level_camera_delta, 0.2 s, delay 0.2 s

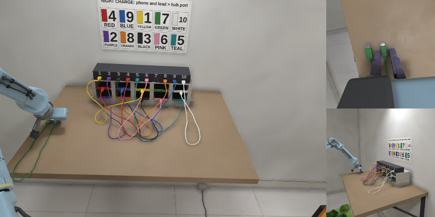R -430 592 742, -3 86 51, 100 0 6, 19. Camera 609, 3 56 83, 100 -5 0

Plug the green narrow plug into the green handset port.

R499504502500500500481
